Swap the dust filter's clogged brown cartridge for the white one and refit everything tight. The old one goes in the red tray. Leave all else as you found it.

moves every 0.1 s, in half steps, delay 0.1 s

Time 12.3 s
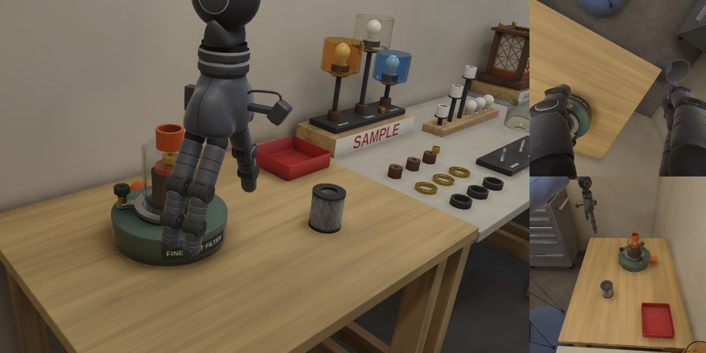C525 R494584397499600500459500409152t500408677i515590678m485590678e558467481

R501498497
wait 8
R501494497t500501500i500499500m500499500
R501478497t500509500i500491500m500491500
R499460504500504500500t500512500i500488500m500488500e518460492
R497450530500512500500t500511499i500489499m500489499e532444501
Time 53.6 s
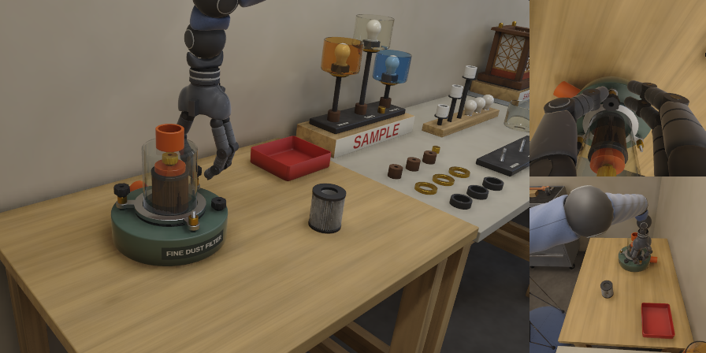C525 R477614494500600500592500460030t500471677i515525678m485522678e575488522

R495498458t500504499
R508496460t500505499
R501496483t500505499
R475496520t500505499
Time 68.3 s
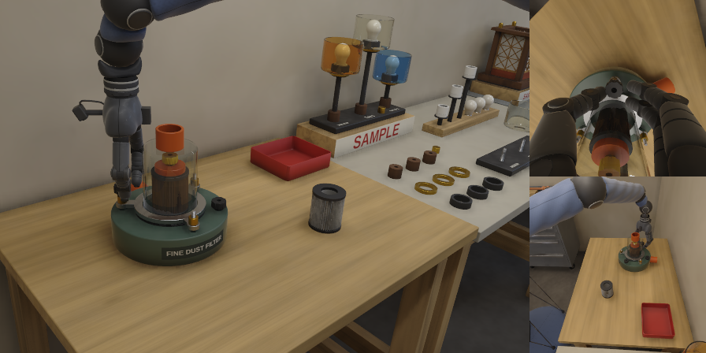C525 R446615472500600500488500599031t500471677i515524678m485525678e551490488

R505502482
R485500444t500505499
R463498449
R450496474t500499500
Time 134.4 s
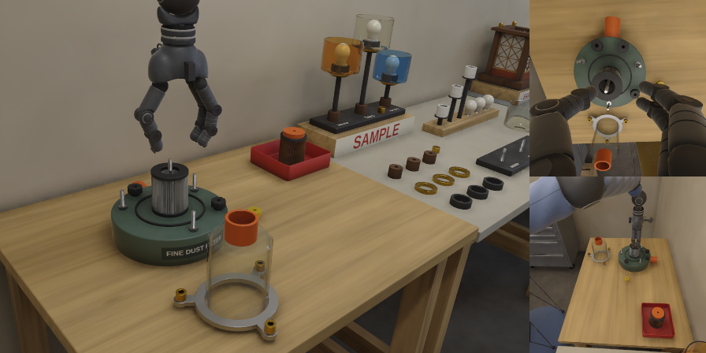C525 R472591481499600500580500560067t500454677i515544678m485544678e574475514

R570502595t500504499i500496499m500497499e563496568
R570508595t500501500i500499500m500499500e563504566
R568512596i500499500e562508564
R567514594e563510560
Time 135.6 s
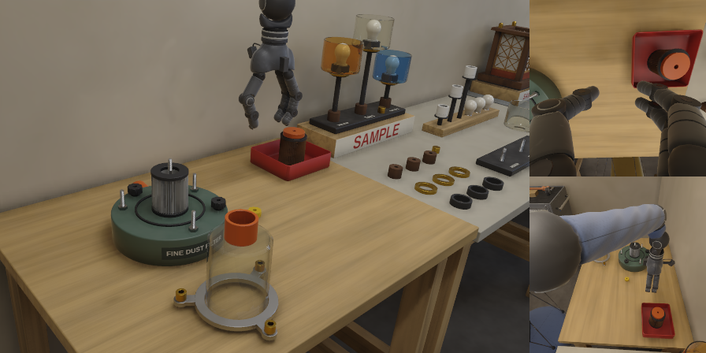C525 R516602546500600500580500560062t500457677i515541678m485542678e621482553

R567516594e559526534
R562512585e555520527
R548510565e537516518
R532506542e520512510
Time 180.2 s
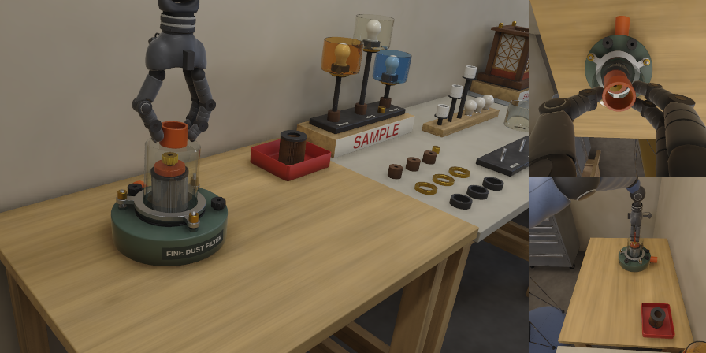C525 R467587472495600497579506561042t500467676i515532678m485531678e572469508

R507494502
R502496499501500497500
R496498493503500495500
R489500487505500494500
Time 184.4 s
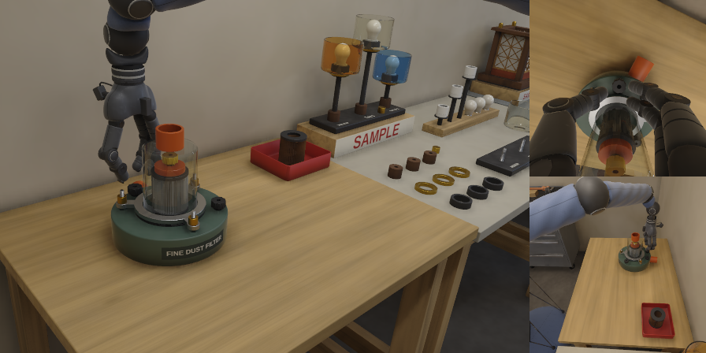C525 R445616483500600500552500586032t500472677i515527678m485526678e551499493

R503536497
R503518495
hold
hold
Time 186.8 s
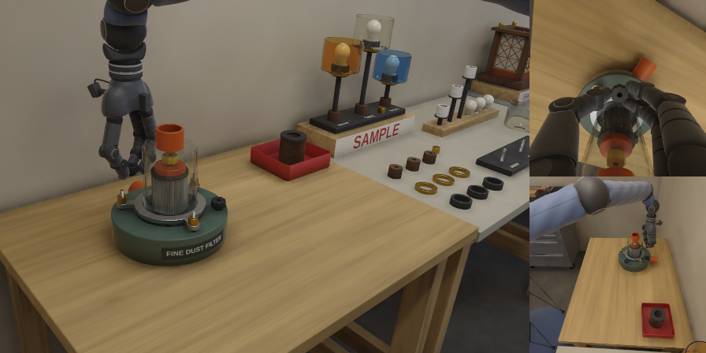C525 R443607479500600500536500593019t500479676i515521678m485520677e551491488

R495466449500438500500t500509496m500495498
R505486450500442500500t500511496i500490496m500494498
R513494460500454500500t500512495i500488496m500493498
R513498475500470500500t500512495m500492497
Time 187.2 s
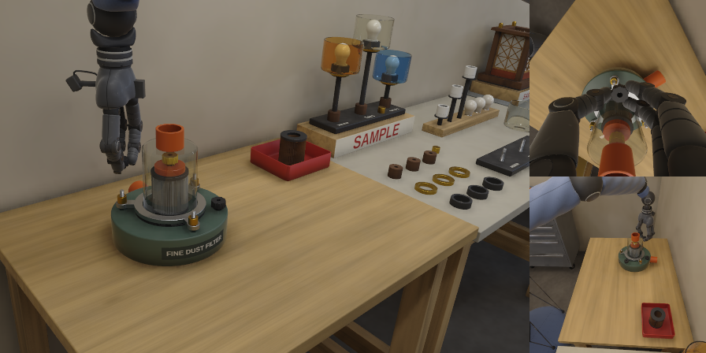C525 R443603469500600500495500600018t500480676i515521678m485520677e551484482

R508496487500486500500
hold
Rt500510496i500489496m500494498
Rt500508497i500491497m500496499
R501502497
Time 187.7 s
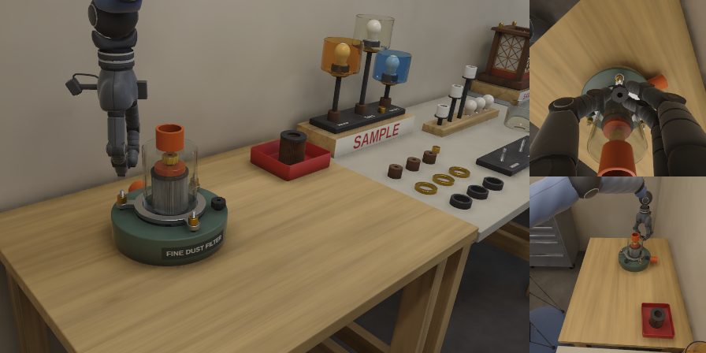C525 R444602468500600500488500599018t500479676i515521678m485519677e551483482

R499516498
R497534499
R496542499
R497540499
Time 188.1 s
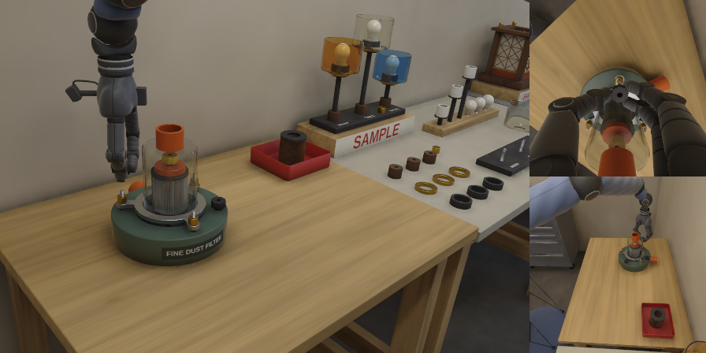C525 R443608468500600500488500599019t500479676i515521678m485520677e549487481

R501528497
R501516497
hold
R501500497
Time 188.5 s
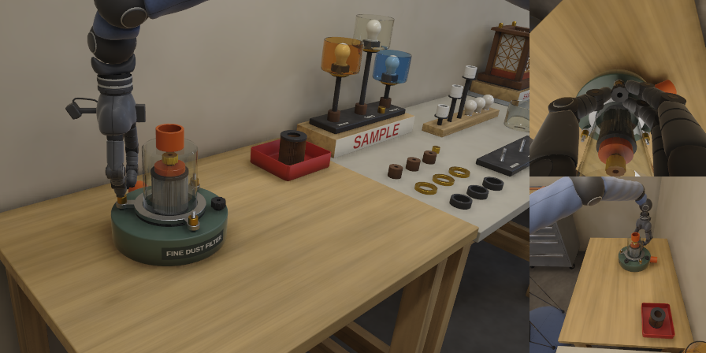C525 R443614468500600500488500599019t500479676i515521678m485520677e549490482

hold
hold
R501500497
Rt500506498i500493498m500497499
R501500497t500502499i500498499m500499499
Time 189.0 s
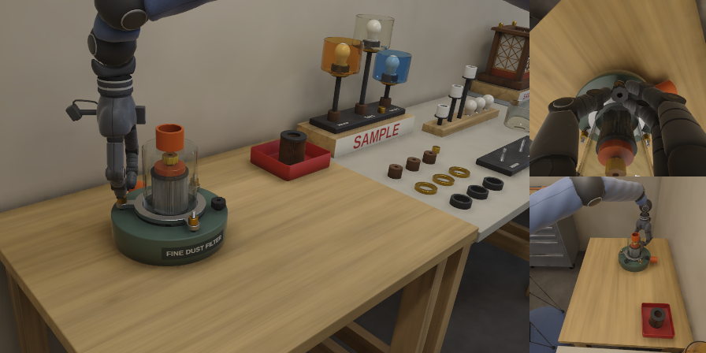C525 R443614468500600500489500599019t500479676i515521678m485520677e549491482

Rt500499500i500501500m500501500
Rt500498500i500502500m500502500
Rt500498500i500503500m500503500
hold
hold
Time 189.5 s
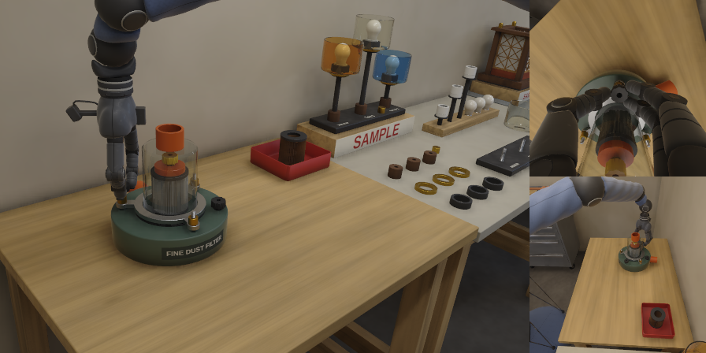C525 R442614468500600500489500599025t500476676i515524678m485523677e549491482

Rt500499500
R505496496t500498500m500501501
R513498488
R520498485m500501501
R524498518m500501500
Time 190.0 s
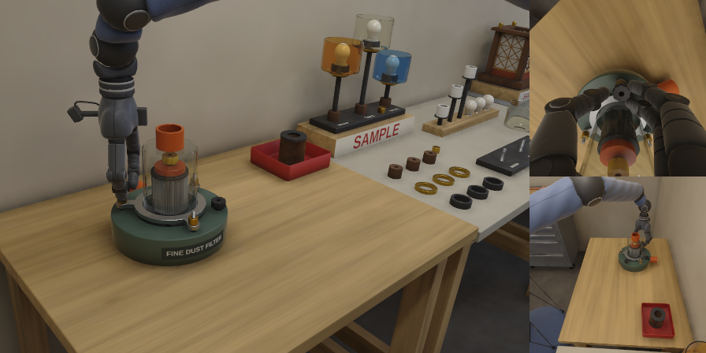C525 R444614467500600500489500599030t500474676i515529679m485524678e550490483

R522500550i500495499
R506498532
R486496494i500499500
R468498479
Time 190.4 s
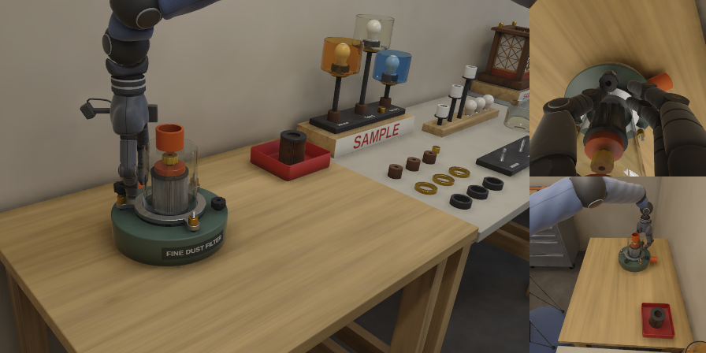C525 R446615472500600500488500599031t500471677i515525678m485525678e551490486

R456498487
R454498508t500505499
R457498516501500502500t500507499
R468496477
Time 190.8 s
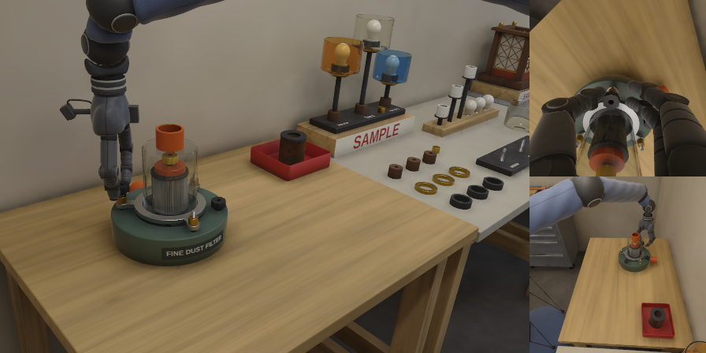C525 R437615472500600500488500599033t500470677i515525678m485525678e545495477

R483496432t500508498
R511496448t500501499
R536496493t500498500
R558498511m500494499
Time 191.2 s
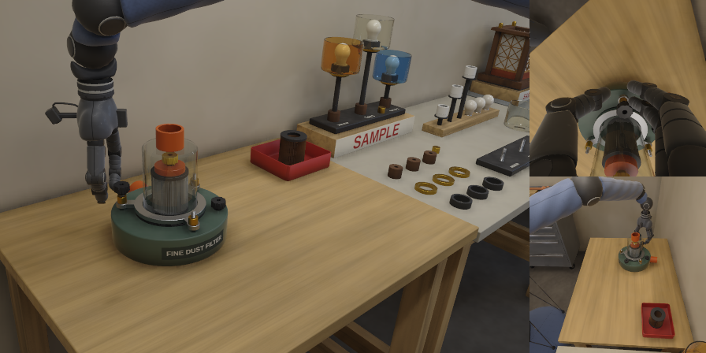C525 R437615465500600501488499599031t500476676i515525678m485532679e546493476

R563496507m500491498
R548496531m500489498
R529500552m500495499
R505498530m500499500
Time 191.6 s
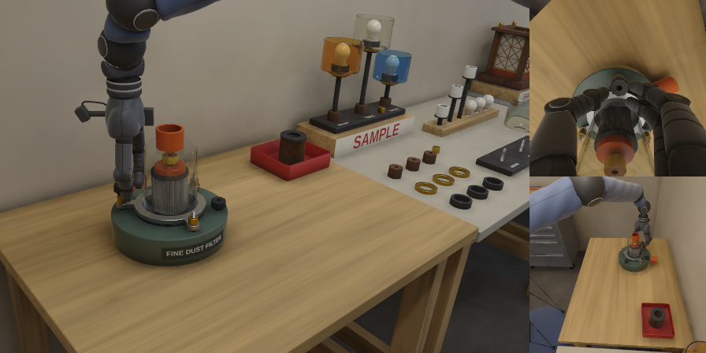C525 R447615472499600500488500599028t500474676i515526678m485523678e552489488

R486498494m500502500
R469498480
R458498488
R455498510t500504500
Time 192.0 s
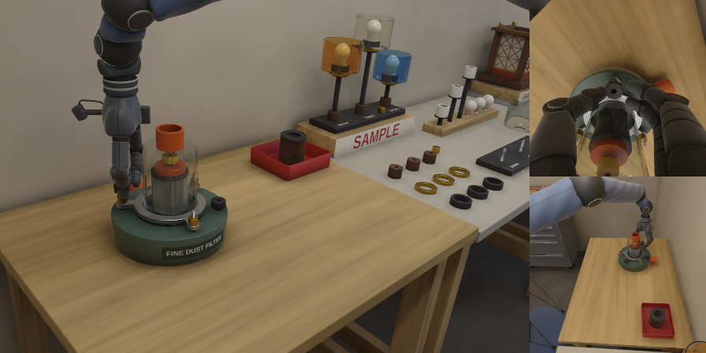C525 R442615470500600500488500599033t500470677i515525678m485525678e548492482

R457498518t500506499
R466498477
R483498432t500508498
R511496448t500502500
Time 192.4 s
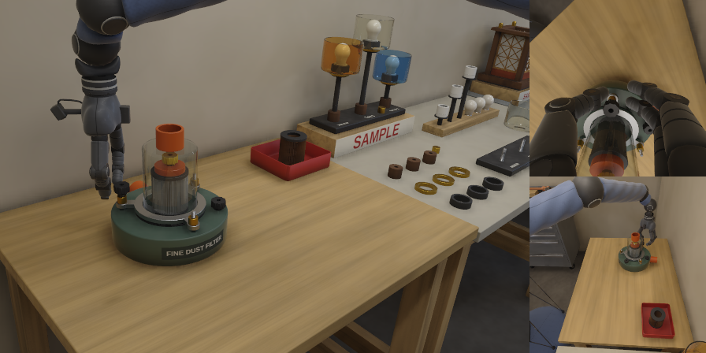C525 R434615466500600500488500599027t500475676i515525678m485525678e544496472

R536494495t500499500
R558498511t500498500m500494499
R563496507t500498500m500491499e525488559
R548496531m500489498
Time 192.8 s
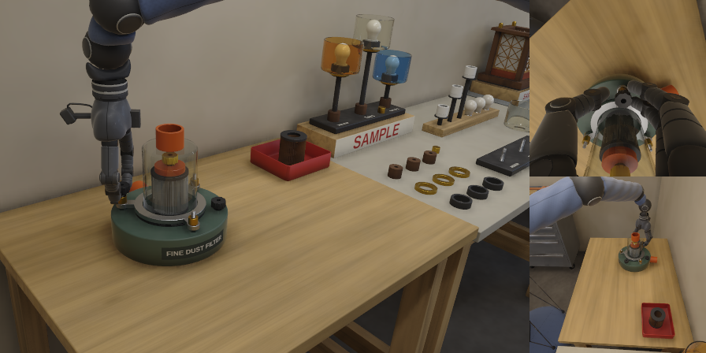C525 R443615466499600500488499599032t500474676i515529679m485528679e549490483

R529500554m500494499
R506500532i500496499m500499500
R486498494m500502500
R468498479i500499500
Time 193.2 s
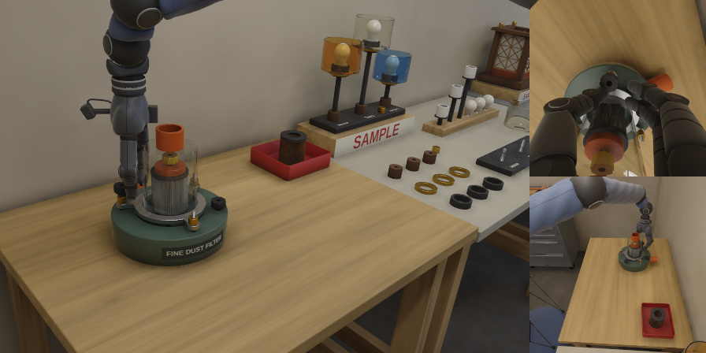C525 R446615472500600500488500599030t500471677i515525678m485523678e551490487

R456498487
R454500508t500504499
R457498518t500506499
R468496477
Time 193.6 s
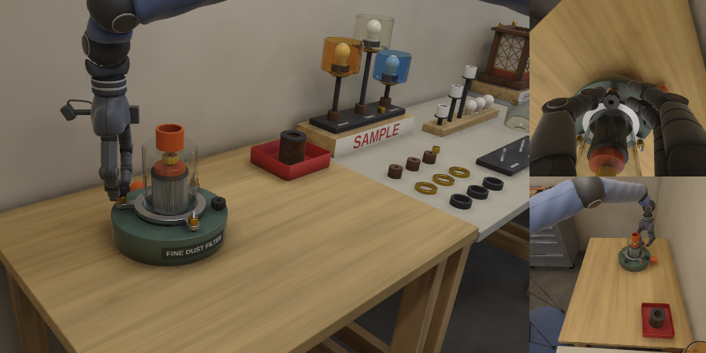C525 R436615472500600499488501599032t500470677i515525678m485525678e546496477

R483498432t500507498
R511496448t500501500
R536494495t500499500
R559498513t500498501
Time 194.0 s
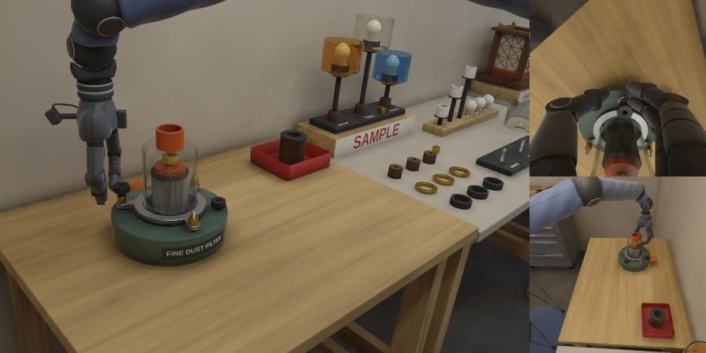C525 R437615465500600501488499599031t500475676i515525678m485533679e546494476

R564498509m500490498
R548496531t500499500m500489498
R529500552m500494499
R505500530i500497499m500499500
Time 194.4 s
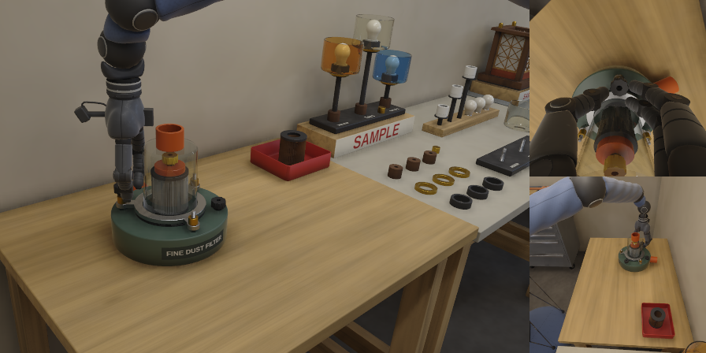C525 R447615472499600500488500599028t500474677i515526679m485523678e552489488

R486498494m500502501
R469498480
R458498488m500502500
R454498508t500505499
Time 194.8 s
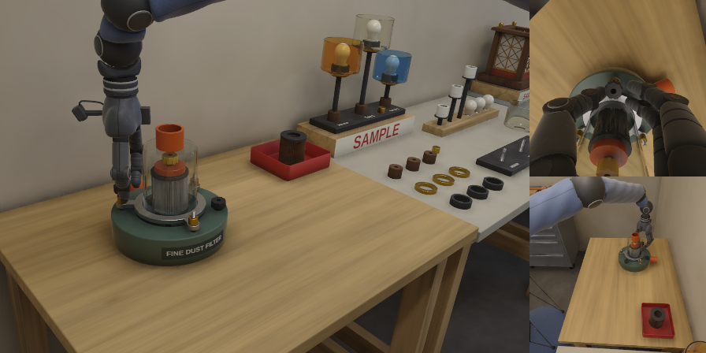C525 R442615470500600500488500599033t500470677i515525678m485525678e548492482

R455498518t500506499
R466496477t500508498
R483498432t500507498
R510496446t500501500
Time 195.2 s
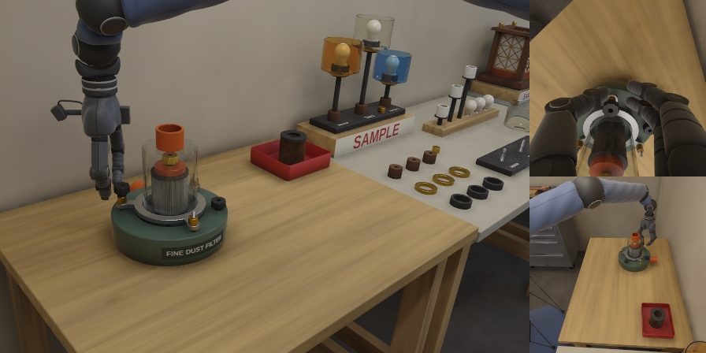C525 R434616466500600500488500599027t500476676i515525678m485525678e544497472

R538494494t500498500
R559498513t500498501m500494499
R563498507m500490498
R548496531m500489498
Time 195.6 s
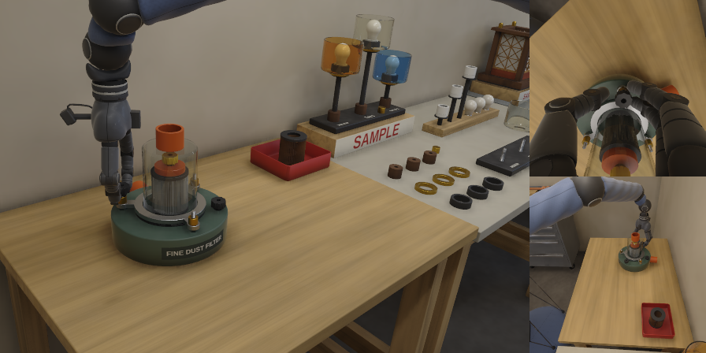C525 R443615466499600500488499599032t500474677i515529679m485528679e549490483

R529500552
R504500532m500499500
R486498494m500502501
R469498480t500502499m500502500
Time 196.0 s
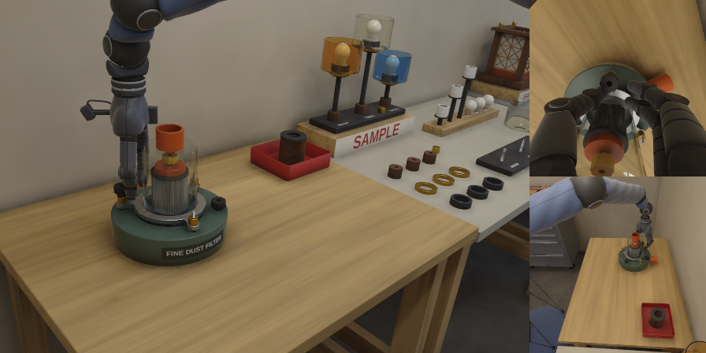C525 R446615472500600500488500599030t500472677i515525678m485523678e551490487

R457498488m500502500
R454498508
R457498518t500506498
R466496477t500508498
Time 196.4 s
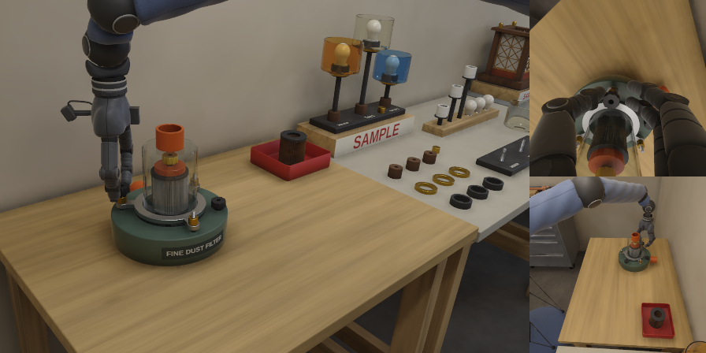C525 R437616472500600500488501599033t500469677i515525678m485525678e546496477

R483498432t500508498
R510496446t500502500
R536494495t500498501e513494534
R559498513m500494499
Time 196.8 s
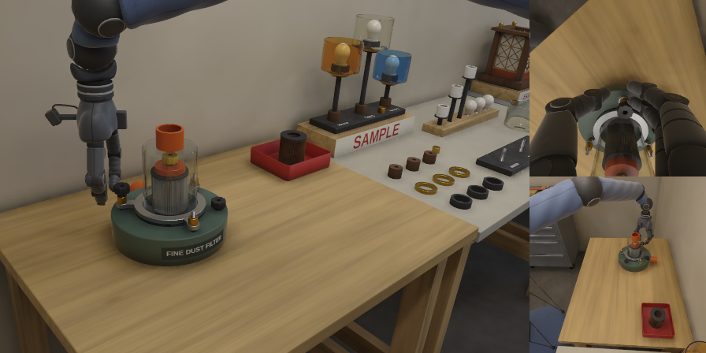C525 R437615465500600501488499599031t500476676i515525678m485533680e546494476

R564498509m500490498
R549496522m500489498
R530498537
R503500522i500495499m500499500
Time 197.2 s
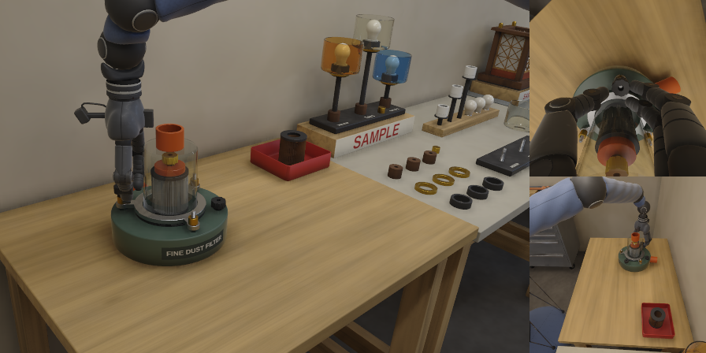C525 R447615470499600500488500599028t500474677i515526678m485523678e552490488

R484500501i500499500m500502500
R485500492
hold
hold
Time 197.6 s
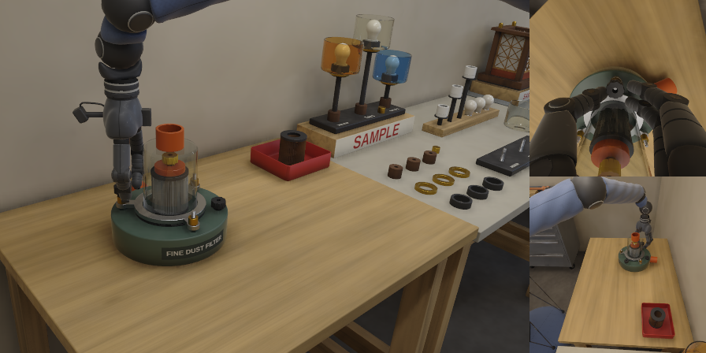C525 R444616470500600500488500599031t500472677i515525678m485525678e550491486

R502496499t500502499
R497496499t500503499
R485496498
R471496501t500504499
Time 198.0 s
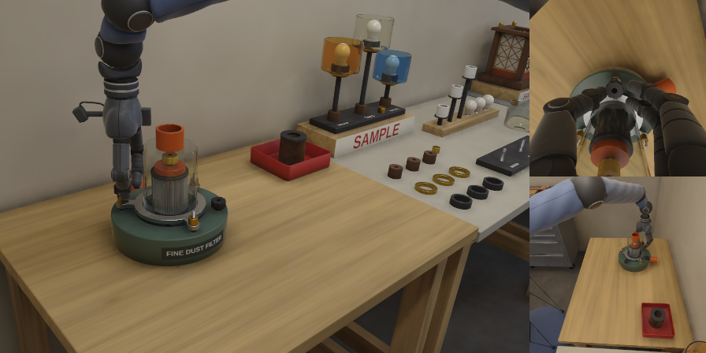C525 R443616470500600500488500599032t500470677i515525678m485525678e549492484

R460496513t500505499
R457496518t500507498
R468496477
R483496434t500508498
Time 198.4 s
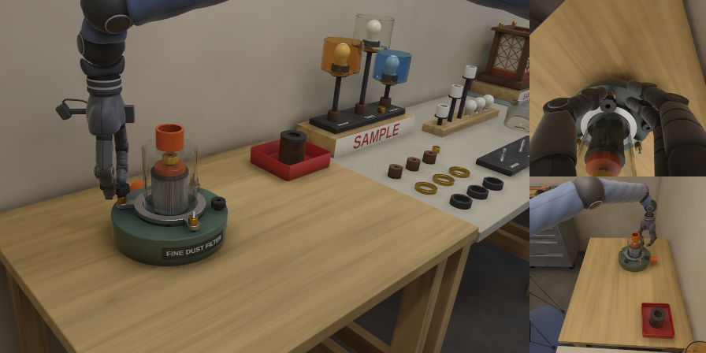C525 R435616470500600499488501599027t500475676i515525678m485525678e544497475

R515496453t500501500
R544496499t500497501
R561498512
R559498507m500491499
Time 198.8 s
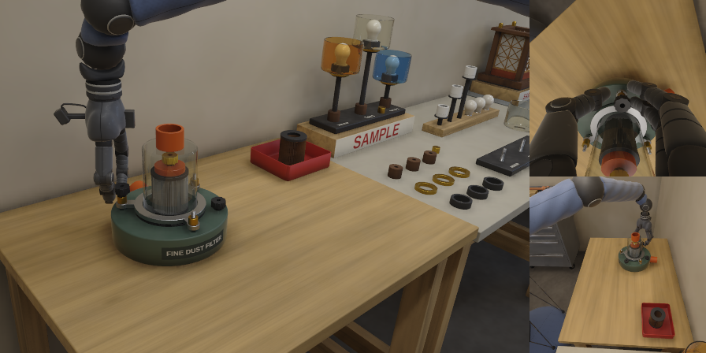C525 R441615466499600500488499599031t500475676i515525678m485531679e548492481

R541496518m500491498
R525500534m500497499
R503498522i500495498m500501500
R484498503i500498499
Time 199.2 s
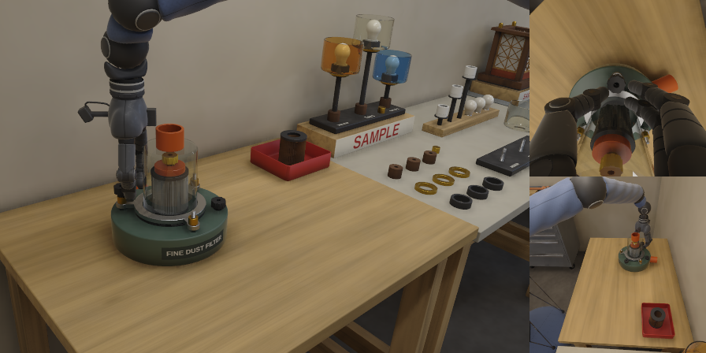C525 R446615471499600500488500599028t500474677i515525678m485524678e551490488

R472498490
R463498495i500501500
R459498509
R461498516t500504499
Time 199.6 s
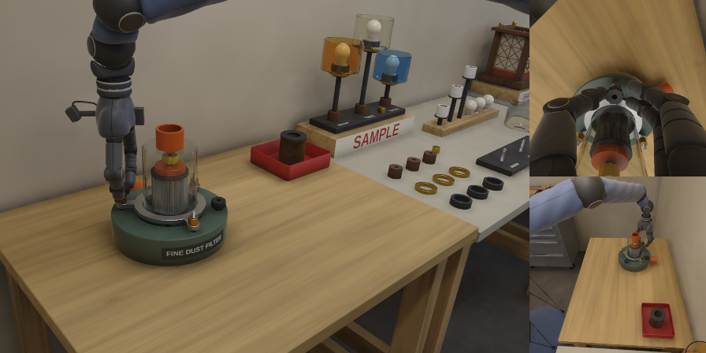C525 R439615471500600500488500599033t500470677i515525678m485525678e547495480

R474498491t500506499
R493498458
R517496461t500501499
R535494485t500499500
